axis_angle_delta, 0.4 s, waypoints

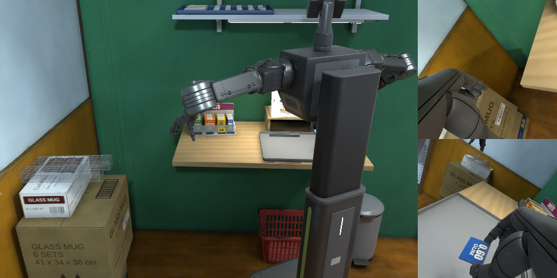R 313 -255 100, -12 30 -95, 44 87 22, 20, tips 13 17 104, 12 62 105, 5 37 56, -8 35 50, -18 34 45. L 342 429 181, 0 0 -100, -90 -43 0, 81, tips 13 10 103, 18 -89 104, 3 -90 105, -11 -90 102, -24 -88 86. Base. Camera -1027 942 802, 83 -38 -40, -42 -91 0

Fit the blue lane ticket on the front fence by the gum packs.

right position: 12.3 14.2 0.1; rotation: -0.05 -0.99 -0.15 32.3; gripper: 0.5; thumb: 0.0 0.6 -0.1; index: 0.1 -0.5 -0.1; middle: 0.0 0.0 0.1; ring: 0.0 0.0 0.0; little: 0.1 0.0 0.1
left position: 0.0 0.0 0.0; rotation: 0.56 -0.83 0.01 0.1
base: 0.0 0.0 0.0
